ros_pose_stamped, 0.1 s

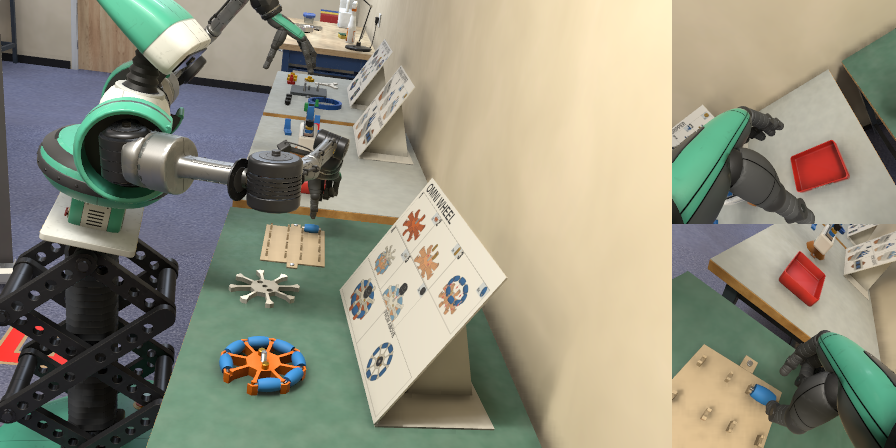R 474 32 66, -1 0 -100, 16 99 0, 21, tips 15 22 124, 15 72 126, 6 44 74, -10 40 66, -21 39 60. L 420 329 347, 0 0 -100, -100 0 0, 96, tips 15 12 123, 21 -106 124, 4 -106 125, -13 -107 122, -28 -104 102. Base. Camera 171 -1469 663, 22 90 -38, 97 -18 13
right_pose: {position: {x: 0.4736, y: 0.0316, z: 0.0664}, orientation: {x: -0.080, y: -0.997, z: 0.000, w: 0.005}}
right_gripper: {position: 0.0206}
right_thumb: {thumb_x: 0.0151, thumb_y: 0.0220, thumb_z: 0.1241}
right_index: {index_x: 0.0152, index_y: 0.0717, index_z: 0.1255}
right_middle: {middle_x: 0.0064, middle_y: 0.0435, middle_z: 0.0739}
right_ring: {ring_x: -0.0097, ring_y: 0.0400, ring_z: 0.0661}
right_little: {little_x: -0.0210, little_y: 0.0387, little_z: 0.0600}
left_pose: {position: {x: 0.4201, y: 0.3294, z: 0.3472}, orientation: {x: 0.707, y: -0.707, z: 0.000, w: 0.000}}
left_gripper: {position: 0.0960}
left_thumb: {thumb_x: 0.0151, thumb_y: 0.0120, thumb_z: 0.1231}
left_index: {index_x: 0.0211, index_y: -0.1057, index_z: 0.1242}
left_middle: {middle_x: 0.0040, middle_y: -0.1062, middle_z: 0.1253}
left_ring: {ring_x: -0.0125, ring_y: -0.1069, ring_z: 0.1215}
left_little: {little_x: -0.0281, little_y: -0.1044, little_z: 0.1022}
base: {forward: 0.0000, left: 0.0000, turn_left: 0.000}

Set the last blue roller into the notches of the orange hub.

right_pose: {position: {x: 0.4753, y: 0.0301, z: 0.0619}, orientation: {x: -0.081, y: -0.997, z: -0.002, w: 0.001}}
right_gripper: {position: 0.0202}
right_thumb: {thumb_x: 0.0153, thumb_y: 0.0222, thumb_z: 0.1241}
right_index: {index_x: 0.0151, index_y: 0.0713, index_z: 0.1248}
right_middle: {middle_x: 0.0063, middle_y: 0.0436, middle_z: 0.0735}
right_ring: {ring_x: -0.0098, ring_y: 0.0400, ring_z: 0.0656}
right_little: {little_x: -0.0207, little_y: 0.0386, little_z: 0.0600}
left_pose: {position: {x: 0.4198, y: 0.3284, z: 0.3477}, orientation: {x: 0.707, y: -0.707, z: 0.000, w: 0.000}}
base: {forward: 0.0001, left: -0.0001, turn_left: 0.000}
